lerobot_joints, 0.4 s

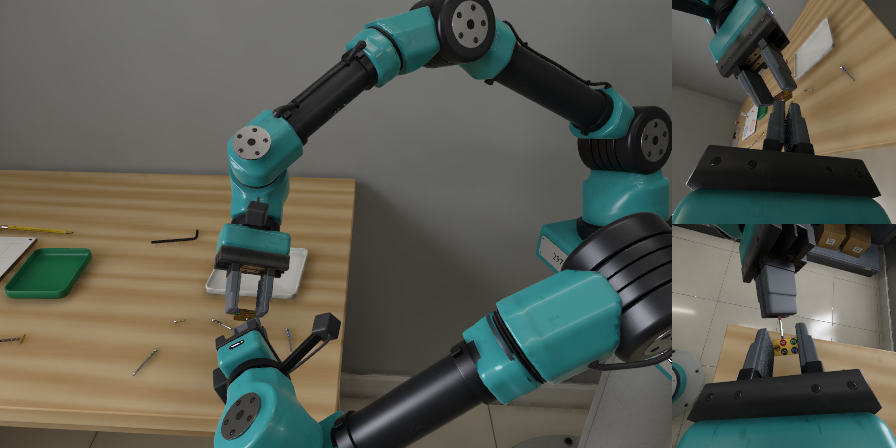R joints -11 56 64 40 42 71, 801 5 162, 29 75 -60, 94 -12 31, 30. L joints 5 68 61 -119 -79 165, 808 54 153, -7 -98 -17, -36 18 -92, 6. Camera 866 622 664, -25 -81 -52, -95 30 -1
{"right_j1.pos": -11.4, "right_j2.pos": 56.4, "right_j3.pos": 63.5, "right_j4.pos": 39.7, "right_j5.pos": 42.5, "right_j6.pos": 70.7, "right_grip.pos": 32, "left_j1.pos": 5.0, "left_j2.pos": 67.7, "left_j3.pos": 61.2, "left_j4.pos": -119.2, "left_j5.pos": -78.6, "left_j6.pos": 165.0, "left_grip.pos": 6}

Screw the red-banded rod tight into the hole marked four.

{"right_j1.pos": -11.4, "right_j2.pos": 56.3, "right_j3.pos": 63.5, "right_j4.pos": 39.7, "right_j5.pos": 42.5, "right_j6.pos": 70.7, "right_grip.pos": 0, "left_j1.pos": 5.0, "left_j2.pos": 67.7, "left_j3.pos": 61.2, "left_j4.pos": -119.2, "left_j5.pos": -78.6, "left_j6.pos": 164.9, "left_grip.pos": 2}
